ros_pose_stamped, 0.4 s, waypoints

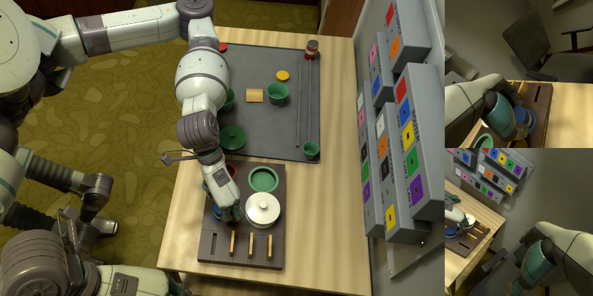R 576 -395 321, 0 0 -100, 100 0 0, 119, tips 21 -14 152, 30 130 154, 6 130 155. L 666 -97 86, 0 1 -100, -70 71 1, 42, tips 21 -24 153, 34 -84 155, 9 -87 155. Base. Camera 727 -524 1060, -7 54 -84, 99 12 -1
right_pose: {position: {x: 0.5758, y: -0.3952, z: 0.3208}, orientation: {x: 0.707, y: 0.707, z: 0.000, w: 0.000}}
right_gripper: {position: 0.1190}
right_thumb: {thumb_x: 0.0213, thumb_y: -0.0135, thumb_z: 0.1519}
right_index: {index_x: 0.0300, index_y: 0.1296, index_z: 0.1536}
right_middle: {middle_x: 0.0057, middle_y: 0.1302, middle_z: 0.1545}
left_pose: {position: {x: 0.6663, y: -0.0965, z: 0.0858}, orientation: {x: -0.379, y: 0.925, z: 0.007, w: 0.000}}
left_gripper: {position: 0.0417}
left_thumb: {thumb_x: 0.0215, thumb_y: -0.0237, thumb_z: 0.1534}
left_index: {index_x: 0.0338, index_y: -0.0841, index_z: 0.1550}
left_middle: {middle_x: 0.0086, middle_y: -0.0874, middle_z: 0.1546}
base: {forward: 0.0000, left: 0.0000, turn_left: 0.000}

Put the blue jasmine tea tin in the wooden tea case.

right_pose: {position: {x: 0.5758, y: -0.3951, z: 0.3208}, orientation: {x: 0.707, y: 0.707, z: 0.000, w: 0.000}}
left_pose: {position: {x: 0.6665, y: -0.0966, z: 0.0856}, orientation: {x: -0.379, y: 0.925, z: 0.007, w: 0.000}}
left_gripper: {position: 0.0637}
left_thumb: {thumb_x: 0.0215, thumb_y: -0.0131, thumb_z: 0.1534}
left_index: {index_x: 0.0339, index_y: -0.1000, index_z: 0.1550}
left_middle: {middle_x: 0.0086, middle_y: -0.0999, middle_z: 0.1546}
base: {forward: 0.0000, left: 0.0002, turn_left: 0.000}
